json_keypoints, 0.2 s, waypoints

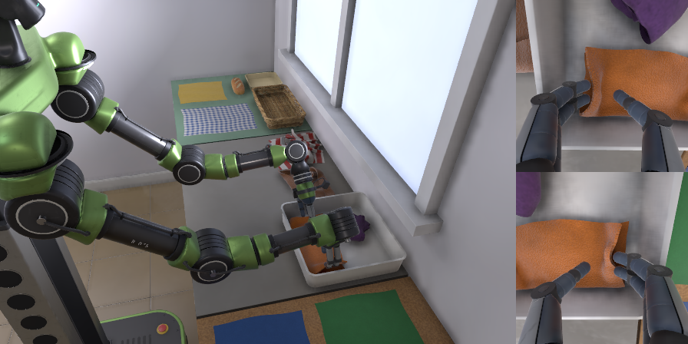R 727 -118 58, 7 5 -100, -1 -100 -5, 33, tips 0 -26 145, 12 24 147, -12 24 146. L 728 59 59, 14 -5 -99, -2 -100 5, 33, tips 0 25 146, 12 -25 147, -12 -24 147. Base. Camera 338 -842 975, 19 78 -60, 97 -24 -1
{"right": {"points": [718.0, -124.4, 177.5, 727.1, -91.9, 59.4, 726.5, -144.6, 56.6], "thumb": [0.0, -25.5, 145.3], "index": [11.5, 24.3, 147.0], "middle": [-11.5, 24.5, 146.5]}, "left": {"points": [711.0, 65.2, 177.5, 727.8, 33.1, 60.1, 728.6, 85.5, 57.7], "thumb": [0.0, 25.2, 145.5], "index": [11.5, -24.5, 146.6], "middle": [-11.5, -24.3, 146.9]}, "base": [0.0, 0.0, 0.000]}

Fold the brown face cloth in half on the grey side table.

{"right": {"points": [684.6, -121.5, 241.4, 697.5, -90.1, 121.9, 693.9, -154.6, 122.0], "thumb": [0.0, -31.5, 145.3], "index": [11.5, 30.3, 147.0], "middle": [-11.5, 30.4, 146.5]}, "left": {"points": [677.1, 76.7, 241.8, 698.3, 45.0, 123.6, 697.4, 109.1, 123.6], "thumb": [0.0, 31.2, 145.5], "index": [11.5, -29.5, 146.6], "middle": [-11.5, -30.3, 146.9]}, "base": [0.0, -0.5, 0.000]}
